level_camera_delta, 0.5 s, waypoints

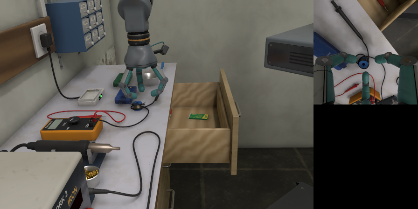R -60 328 842, 0 100 0, 19 0 -98, 46, tips 0 -31 133, 27 16 132, -27 16 133. Camera 552, -3 39 92, 100 7 0

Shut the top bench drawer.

R564473542500499500483t500508500i493496500m509495500
